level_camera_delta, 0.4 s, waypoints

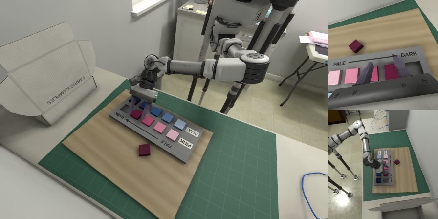R -92 518 406, -31 75 -58, -88 0 47, 57. Base. Camera 587, 4 76 64, 100 -6 0

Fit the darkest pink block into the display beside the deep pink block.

R534493339502442499507 B500500500
